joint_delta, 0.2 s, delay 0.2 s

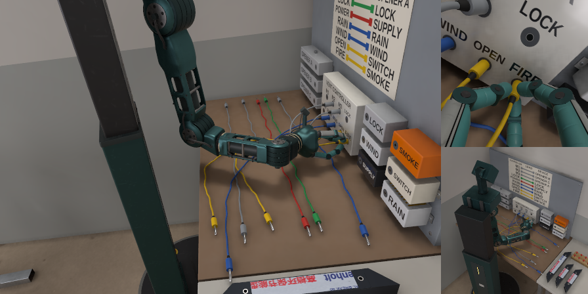R joints 47 -2 93 80 -81 12, 505 -170 66, 96 -12 -24, -13 -99 -2, 9, tips 0 -13 151, 11 6 151, -11 7 152. Torso joints 677. Base. Camera -56 -872 605, 21 83 -52, 94 -31 -11

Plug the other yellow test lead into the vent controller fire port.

R498504495499502500504t500497500i501501500m499501500 B500500500
